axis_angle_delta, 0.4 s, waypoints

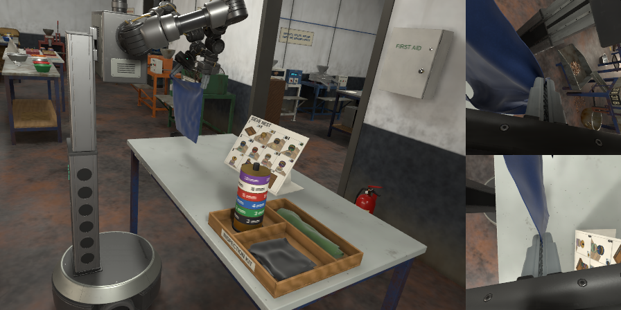R 440 -69 408, -8 23 -97, 95 32 0, 2. L 365 182 431, -72 -24 -65, -65 54 53, 3. Base. Camera -227 -1581 654, 47 81 -34, 88 -46 12

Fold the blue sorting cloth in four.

right position: -0.1 0.1 -0.1; gripper: 0.5
left position: 0.1 -0.2 -0.2; rotation: 0.73 0.24 0.64 17.1; gripper: 0.0
base: 0.0 0.0 0.0
